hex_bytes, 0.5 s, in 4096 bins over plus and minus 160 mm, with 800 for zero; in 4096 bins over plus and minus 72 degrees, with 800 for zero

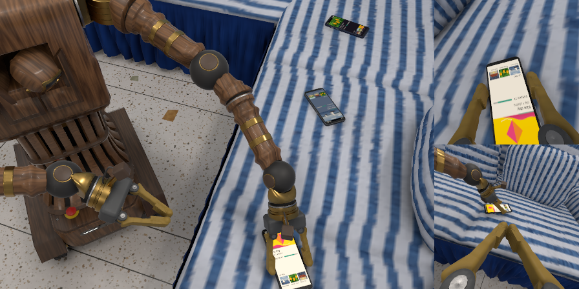R -104 666 315, 90 38 -20, -22 0 -98, 0. L 170 825 276, 15 73 -67, -98 0 -22, 74. Camera 1279, 0 80 60, 100 0 0

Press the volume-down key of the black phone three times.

81380F82782082D7D5FFF92A83069E80A8037EF5B3
